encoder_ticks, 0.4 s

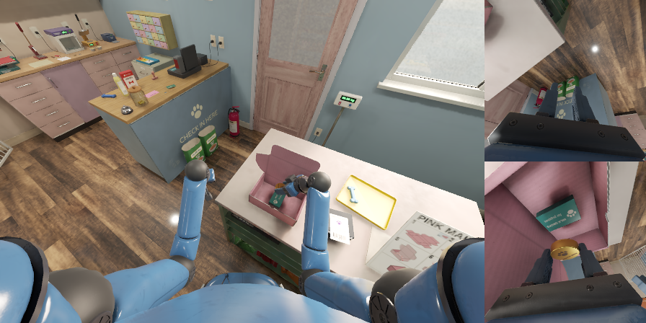R joints 9 3 120 25 -99 -42, 507 -189 990, 40 36 -84, -67 74 0, 52. L joints -10 9 121 -9 -106 17, 526 170 1021, 41 8 -91, -19 98 -1, 30. Torso joints 737. Base. Head 0 50. Camera 107 0 1658, 64 0 -77, 0 -100 0
2151,2077,3409,2336,918,1570,52,1934,2147,3428,1948,839,2241,30,737,0,0,2048,2049,2616

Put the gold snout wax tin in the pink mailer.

2060,2105,3269,2301,1053,1592,49,1933,2147,3429,1948,838,2242,30,737,0,0,2048,2050,2616
